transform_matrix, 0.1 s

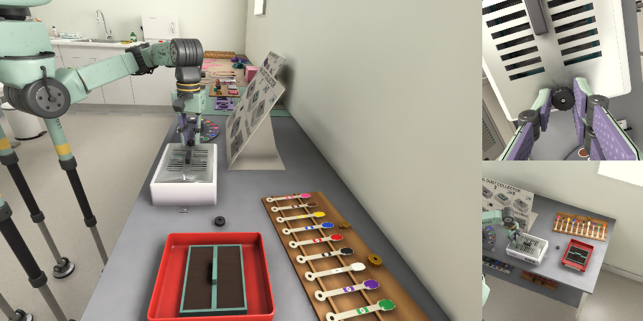R 627 61 95, 0 -1 -100, -99 10 0, 23. Base. Camera 828 -601 415, -5 86 -50, 99 9 5
matrix: -0.101 -0.995 0.000 0.627 -0.995 0.101 -0.005 0.061 0.005 -0.001 -1.000 0.095; gripper: 0.023
base: 0.000 0.000 0.000

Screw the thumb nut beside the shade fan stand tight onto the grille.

matrix: -0.549 -0.836 -0.002 0.626 -0.836 0.549 -0.005 0.062 0.005 -0.001 -1.000 0.095; gripper: 0.014
